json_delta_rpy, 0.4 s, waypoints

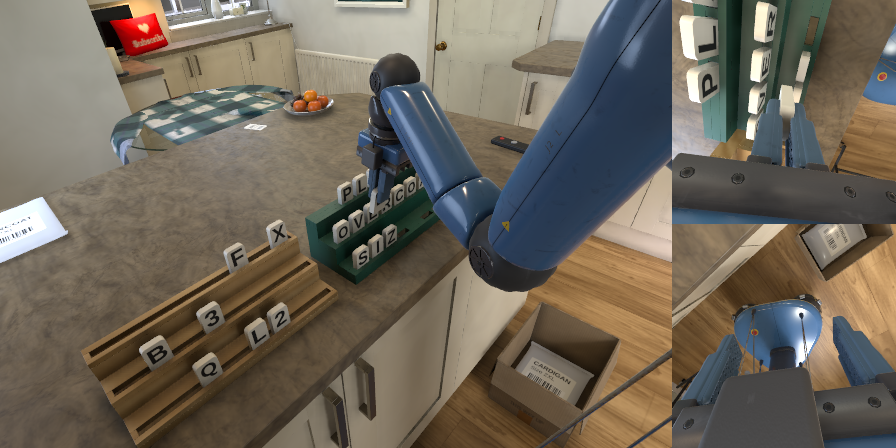R 446 -120 116, 4 1 -100, 0 -100 -1, 94. L 512 257 162, 14 8 -99, -89 -43 -16, 11. Base. Camera -85 509 549, 79 -21 -57, -31 -95 -8

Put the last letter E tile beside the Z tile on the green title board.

{"right": {"position": {"x": 0.4, "y": -0.2, "z": -0.1}, "rotation": {"roll": 0.1, "pitch": 0.2, "yaw": 0.0}}, "left": {"position": {"x": 23.8, "y": -64.3, "z": -30.7}, "rotation": {"roll": -3.7, "pitch": 6.4, "yaw": -0.1}, "grip": 0.00}, "base": {"forward": 0.3, "left": -0.3, "turn_left": 0.0}}
